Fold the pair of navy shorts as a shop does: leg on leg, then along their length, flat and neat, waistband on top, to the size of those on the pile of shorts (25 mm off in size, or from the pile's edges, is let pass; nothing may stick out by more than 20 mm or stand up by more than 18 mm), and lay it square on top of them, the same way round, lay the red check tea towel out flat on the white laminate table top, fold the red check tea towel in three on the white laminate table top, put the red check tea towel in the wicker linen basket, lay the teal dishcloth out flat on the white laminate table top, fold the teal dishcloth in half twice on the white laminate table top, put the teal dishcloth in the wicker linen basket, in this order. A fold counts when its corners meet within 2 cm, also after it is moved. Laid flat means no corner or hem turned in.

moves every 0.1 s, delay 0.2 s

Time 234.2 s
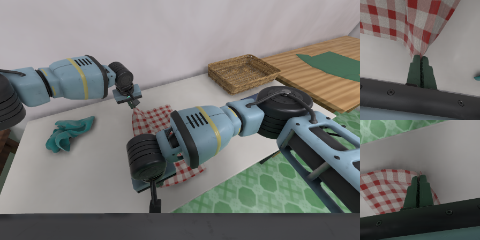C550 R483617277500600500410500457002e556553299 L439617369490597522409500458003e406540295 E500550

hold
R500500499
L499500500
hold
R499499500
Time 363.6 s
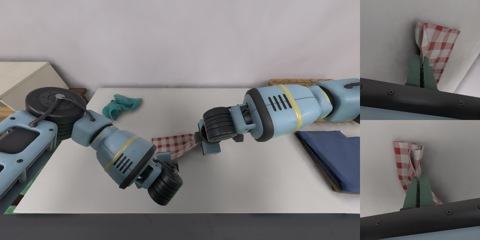C550 R523615313497596529510529405003e597536293 L484633305490577563488436576003e429554300 E500550

R501492505 L494473512490500498500
R500491506 L495473512491500498500
R500489507500501500500 L496473513491501499500
R501487509499502500500 L497473514491502499500e483477494
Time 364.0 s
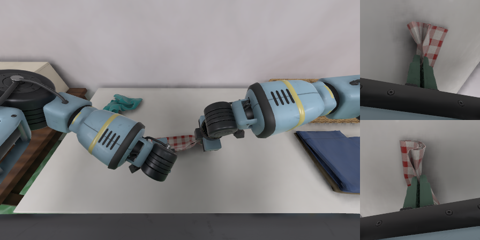C550 R523612315497596529510529405003e598535292 L482621310492586551486448585003e420543300 E500550

R501484511 L498473515491503499500e485477494
R500481513499501500500 L499474515491503499500e486479494
R500480513499502500500 L499475515492503499500
R500477513499502500500 L499472517493504499500
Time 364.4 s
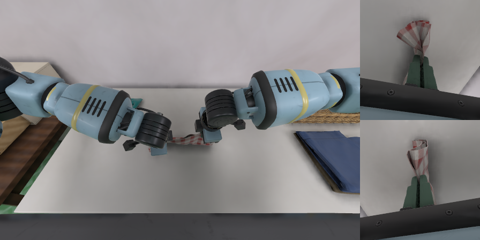C550 R524606320497596528508528404003e598532292 L481610316495592539489460591003e413533297 E500550

R500478511499502499500 L498474515492504499500
R500476511499502500500 L498472514493503499500
R499476509498502500500 L498472512494502500500
R499475508498501500500 L499470511496502500500
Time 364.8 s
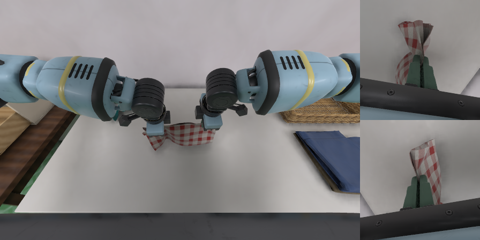C550 R524598325498596527506527404003e597528292 L481600322498595530493470595003e408528295 E500550

R499473507498501500500 L499469509497502500500
R499471506497502500500e495484498 L498470508497501500500e500486496
R498470505497502500500 L498470507497501500500e501485496
R498470505497502499500 L498469507497502500500e501486496
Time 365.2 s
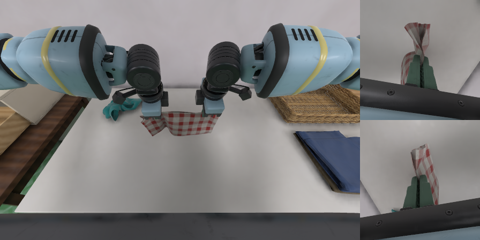C550 R523587329499597524504524403003e596523291 L480587327499597524496476597003e407523294 E500550

R498468505498502500500 L498467508498502500500
R498471505498501500500 L498471507498501500500
R499475505498501500500 L499475506498501500500
R499483503 L499483504498501500500
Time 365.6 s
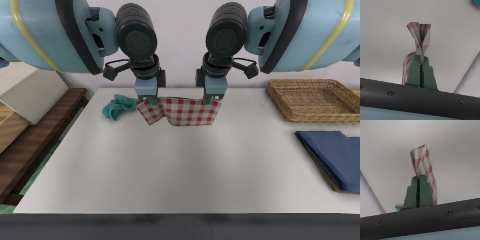C550 R523571331500598519501519402003e594516290 L479571330500598519499481598003e408516292 E500550

R499491502499501500500 L499491503
hold
hold
hold
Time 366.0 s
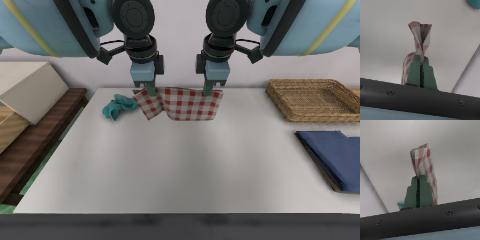C550 R522565332500599517500517401003e592513290 L479565332500598517500483598003e409514291 E500550

hold
hold
hold
hold
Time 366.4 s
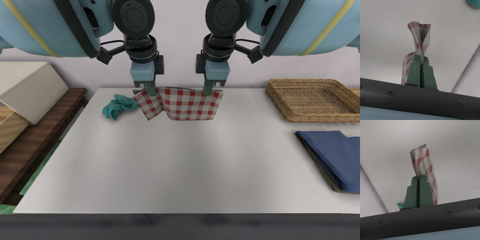C550 R522565332500599517500517401003e591513290 L479565332500598517500483598003e409514291 E500550

hold
B501499500
B501497500
B501494500
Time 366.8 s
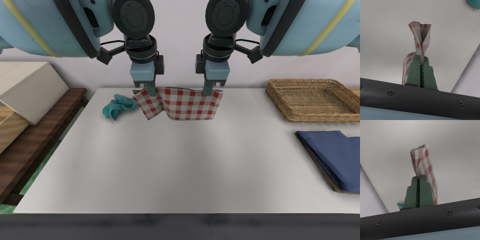C550 R522565332500599517500517401003e591513290 L479565332500598517500483598003e409514291 E500550

B501492500
B501490500
B501488500
B501485500
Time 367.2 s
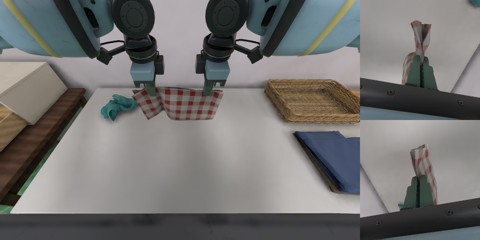C550 R522565332500599517500517401003e591513290 L479565332500598517500483598003e408514291 E500550

L501500500 B502483500
B502481500
B503479500
B503477500
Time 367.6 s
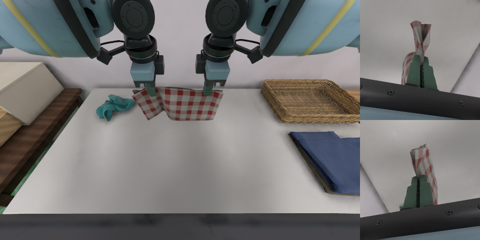C550 R522565332500599517500517401003e590513290 L479565332500598518500482598003e408514291 E500550

B503475501
B503474501
B503472500
B503470500
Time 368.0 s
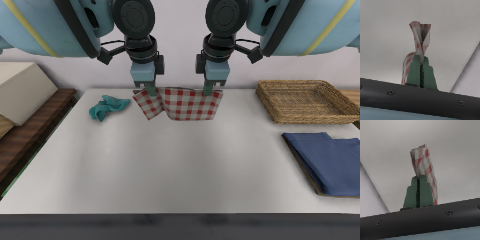C550 R522565332500599517500517401003e590513290 L479565332500598517500483598003e407514291 E500550

B504468500
B504467500
B504466500
B504465500
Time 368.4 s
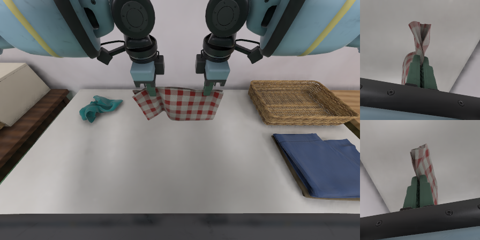C550 R522565332500599517500517401003e592513290 L479565332500598518500482598003e409514291 E500550

B504464500
B504463501
B505462501
B505461500
